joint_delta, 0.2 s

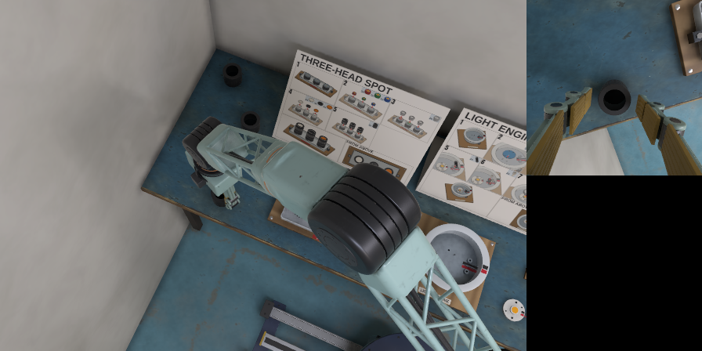R joints 20 47 90 0 43 -84, 838 -297 72, 0 0 -100, -90 44 0, 80. Torso joints 89. Base. Camera 571 40 1412, 12 -30 -95, -92 -40 1

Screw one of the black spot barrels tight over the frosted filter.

R500509504500487500500 B500500500
